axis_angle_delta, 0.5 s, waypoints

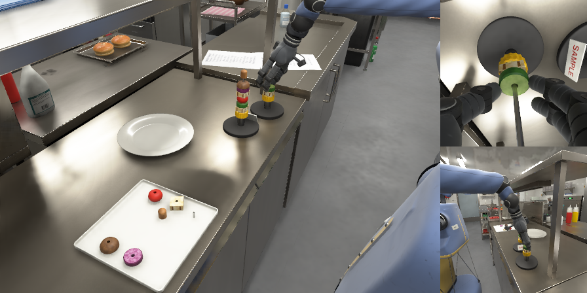R 786 -399 996, 33 11 -94, -8 99 9, 37, tips 0 -28 180, 15 28 181, -15 35 178. Base. Camera 55 542 1552, 59 -55 -59, -68 -74 1

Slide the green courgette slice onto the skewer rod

position: -1.1 0.0 0.1; rotation: 0.67 -0.47 0.57 0.1; gripper: 3.8; thumb: 0.0 -0.1 0.0; index: 0.0 0.1 0.0; middle: 0.0 0.1 0.0
base: 0.0 0.0 0.0
